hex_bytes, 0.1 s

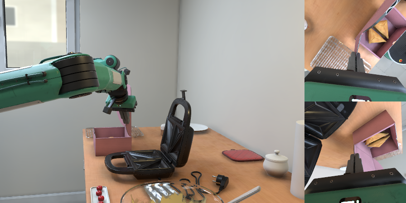R -101 256 1251, 16 82 56, -96 0 27, 1. L -165 229 1530, 18 97 -19, -75 1 -67, 1. Base. Camera 418, 0 14 99, 100 -2 0

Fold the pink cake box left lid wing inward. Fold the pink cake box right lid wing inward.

7FB82D8048768168BFF8B7FB8317FF83C7FF726F8C800800800
